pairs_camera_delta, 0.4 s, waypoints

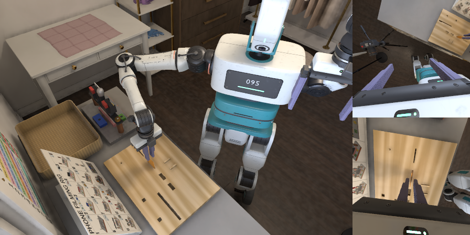R -121 174 1126, 1 67 75, 76 -49 43, 16. L 403 -23 709, 1 67 75, -95 -23 22, 128. Base. Camera 1052, -1 -67 -75

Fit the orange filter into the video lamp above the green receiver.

R: position x=+2 y=+16 z=+20 rotation rx=+0.0 ry=+0.0 rz=+0.0 | L: position x=+0 y=+0 z=+0
